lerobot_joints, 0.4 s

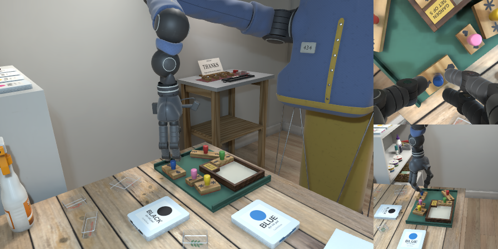R joints 110 27 -116 97 -71 16 117, 804 -129 79, -1 0 -100, 76 65 -1, 21, tips 0 -23 177, 15 21 178, -15 21 178. Torso joints 557. Camera 1267 474 441, -61 -71 -34, -74 67 -5
{"j1.pos": 109.8, "j2.pos": 27.3, "j3.pos": -116.2, "j4.pos": 96.7, "j5.pos": -71.4, "j6.pos": 15.8, "j7.pos": 117.3, "grip.pos": 14, "thumb_x.pos": 0.0, "thumb_y.pos": -22.8, "thumb_z.pos": 176.7, "index_x.pos": 15.2, "index_y.pos": 21.2, "index_z.pos": 178.1, "middle_x.pos": -15.2, "middle_y.pos": 20.7, "middle_z.pos": 178.2, "t1.pos": 556.9}

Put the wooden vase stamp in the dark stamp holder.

{"j1.pos": 109.7, "j2.pos": 27.3, "j3.pos": -116.3, "j4.pos": 96.4, "j5.pos": -71.4, "j6.pos": 15.3, "j7.pos": 117.3, "grip.pos": 14, "thumb_x.pos": 0.0, "thumb_y.pos": -22.6, "thumb_z.pos": 176.2, "index_x.pos": 15.2, "index_y.pos": 21.0, "index_z.pos": 178.1, "middle_x.pos": -15.2, "middle_y.pos": 20.5, "middle_z.pos": 178.2, "t1.pos": 557.0}
